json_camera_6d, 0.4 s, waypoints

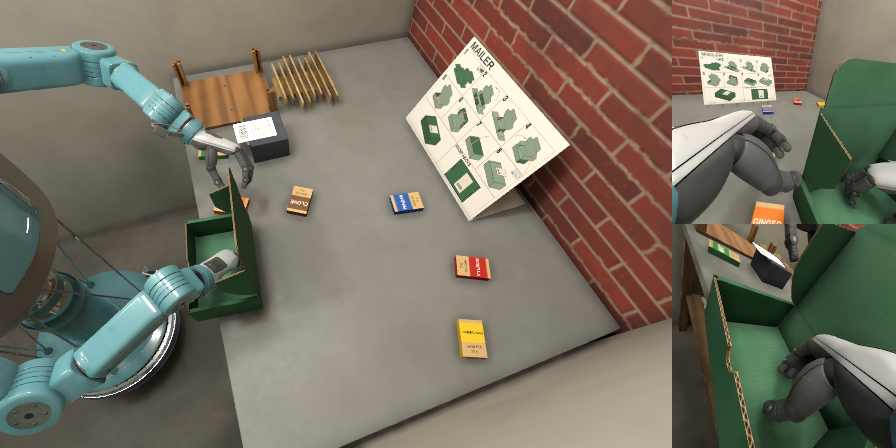R -265 125 860, -9 44 90, 62 -68 39, 46, tips 15 17 124, 21 77 126, 4 79 126. L -246 -93 842, 19 95 25, -97 23 -12, 32, tips 15 -24 124, 21 -71 125, 4 -71 125. Base. Camera 1617, 5 -50 -87
{"right": {"position": [-0.265, 0.125, 0.860], "rotation": [-0.780, -0.590, 0.208, 0.619, -0.680, 0.394], "gripper": 0.046, "thumb": [0.015, 0.017, 0.124], "index": [0.021, 0.077, 0.126], "middle": [0.004, 0.079, 0.126]}, "left": {"position": [-0.246, -0.093, 0.842], "rotation": [0.175, 0.220, -0.960, -0.966, 0.227, -0.124], "gripper": 0.032, "thumb": [0.015, -0.024, 0.124], "index": [0.021, -0.071, 0.125], "middle": [0.004, -0.071, 0.125]}, "base": [0.000, 0.000, 0.000]}

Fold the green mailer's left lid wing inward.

{"right": {"position": [-0.267, 0.126, 0.859], "rotation": [-0.725, -0.645, 0.241, 0.685, -0.642, 0.345], "gripper": 0.054, "thumb": [0.016, 0.009, 0.124], "index": [0.021, 0.080, 0.126], "middle": [0.004, 0.078, 0.126]}, "left": {"position": [-0.250, -0.104, 0.845], "rotation": [0.162, 0.298, -0.941, -0.973, 0.205, -0.102], "gripper": 0.038, "thumb": [0.015, -0.020, 0.124], "index": [0.021, -0.073, 0.125], "middle": [0.004, -0.073, 0.125]}, "base": [0.000, 0.000, 0.000]}
